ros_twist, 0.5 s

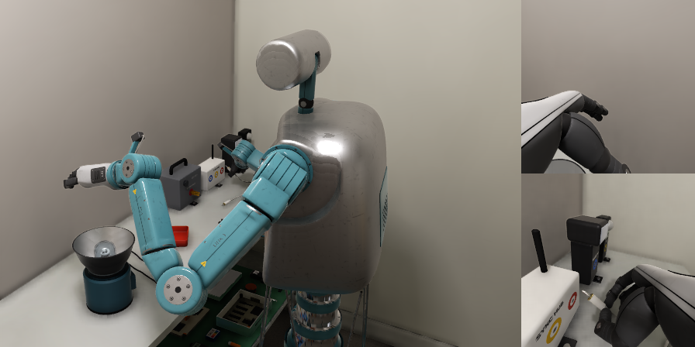R 446 -514 36, 51 -15 -85, -27 -96 0, 0, tips 18 37 106, 20 53 107, 7 45 62. L 547 212 314, 45 -70 -55, -84 -54 -1, 96, tips 15 12 123, 21 -106 124, 4 -106 125. Base. Camera -183 1228 878, 26 -87 -41, -95 -30 4

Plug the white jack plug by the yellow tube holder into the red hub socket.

right_twist: {linear: {x: -0.006, y: 0.002, z: -0.001}, angular: {x: 0.17, y: 0.62, z: 0.05}}
right_gripper: {position: 0.000}
right_thumb: {thumb_x: 0.000, thumb_y: 0.000, thumb_z: 0.000}
right_index: {index_x: 0.000, index_y: 0.000, index_z: 0.000}
right_middle: {middle_x: 0.000, middle_y: 0.000, middle_z: 0.000}
left_twist: {linear: {x: 0.000, y: 0.000, z: 0.000}, angular: {x: 0.00, y: 0.00, z: 0.00}}
left_gripper: {position: 0.096}
left_thumb: {thumb_x: 0.000, thumb_y: 0.000, thumb_z: 0.000}
left_index: {index_x: 0.000, index_y: 0.000, index_z: 0.000}
left_middle: {middle_x: 0.000, middle_y: 0.000, middle_z: 0.000}
cmd_vel: {linear: {x: 0.000, y: 0.000}, angular: {z: 0.000}}
